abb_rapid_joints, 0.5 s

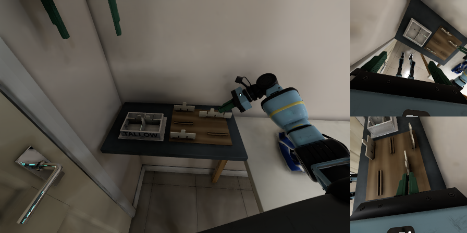R joints 69 38 -18 61 85 -90 -72, 614 -347 58, 22 70 -68, 95 -30 0, 6. L joints 145 -5 -107 22 -60 113 -152, 591 90 414, 0 0 -100, 0 -100 0, 110. Torso joints 442. Base. Camera 174 -18 498, 70 -16 -70, -23 -97 0
T_ROB_R: MoveAbsJ [68.7,37.5,-17.7,61.4,85.0,-90.1,-71.6], vmax, fine, tool0;
T_ROB_R: g_MoveTo 5.5;
T_ROB_L: MoveAbsJ [145.1,-4.7,-106.9,21.8,-59.5,113.1,-152.1], vmax, fine, tool0;
T_ROB_L: g_MoveTo 110.0;
Set_torso [442.1];
Set_base [0.0,0.0,0.0];

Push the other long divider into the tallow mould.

T_ROB_R: MoveAbsJ [69.7,37.9,-17.5,63.2,85.2,-91.3,-69.3], vmax, fine, tool0;
T_ROB_R: g_MoveTo 0.0;
T_ROB_L: MoveAbsJ [145.1,-4.6,-106.9,22.1,-59.5,113.0,-152.0], vmax, fine, tool0;
Set_base [-0.1,0.1,0.0];
